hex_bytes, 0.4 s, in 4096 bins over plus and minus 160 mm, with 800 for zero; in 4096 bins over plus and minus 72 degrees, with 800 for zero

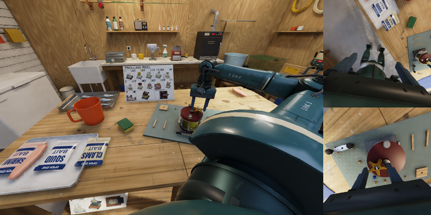R 196 330 470, 0 100 -1, -97 0 25, 52. L -251 -20 116, 0 100 0, 68 0 74, 110. Base. Head -47 35. Camera 493, 0 57 82, 100 0 0

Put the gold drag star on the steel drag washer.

80480780F8008008009EE800800800800800800000800800800800800
